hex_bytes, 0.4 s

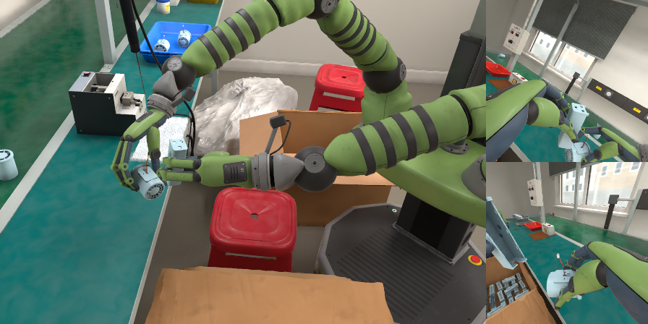R -173 610 733, 16 85 -50, -85 -14 -51, 46, tips 15 14 149, 23 75 144, 6 75 145. L -96 499 656, -70 39 59, 70 25 67, 23, tips 14 -23 147, 23 -61 145, 6 -61 145. Camera 749, 3 60 80, 100 -4 0

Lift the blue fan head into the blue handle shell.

8688077D67807E3875BD680080080080080080080080080088383C96A8167E87E1EDC7FA82F8127FF7EF80E8037F180B
